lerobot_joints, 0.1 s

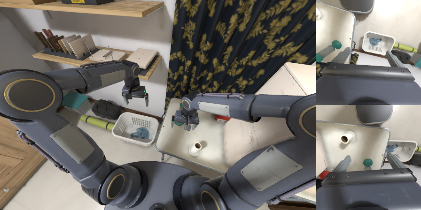R joints -21 21 5 116 -25 55 42, 365 -97 289, 0 0 -100, 0 100 0, 110. L joints -13 18 1 97 -21 71 21, 441 184 369, 0 0 -100, 0 100 0, 110. Torso joints 532. Base. Camera 51 9 842, 64 8 -77, 13 -99 0
{"right_j1.pos": -20.7, "right_j2.pos": 21.4, "right_j3.pos": 5.5, "right_j4.pos": 115.9, "right_j5.pos": -24.7, "right_j6.pos": 54.7, "right_j7.pos": 42.5, "right_grip.pos": 100, "left_j1.pos": -12.6, "left_j2.pos": 18.0, "left_j3.pos": 0.7, "left_j4.pos": 96.7, "left_j5.pos": -20.8, "left_j6.pos": 71.3, "left_j7.pos": 21.0, "left_grip.pos": 100, "t1.pos": 532.5, "forward.pos": 0.0, "left.pos": 0.0, "turn_left.pos": 0.0}

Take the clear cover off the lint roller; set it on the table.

{"right_j1.pos": -20.8, "right_j2.pos": 21.2, "right_j3.pos": 5.5, "right_j4.pos": 116.0, "right_j5.pos": -24.7, "right_j6.pos": 54.6, "right_j7.pos": 42.6, "right_grip.pos": 100, "left_j1.pos": -12.6, "left_j2.pos": 17.8, "left_j3.pos": 0.7, "left_j4.pos": 96.9, "left_j5.pos": -20.9, "left_j6.pos": 71.3, "left_j7.pos": 21.1, "left_grip.pos": 100, "t1.pos": 532.5, "forward.pos": 4.3, "left.pos": -4.4, "turn_left.pos": 1.4}
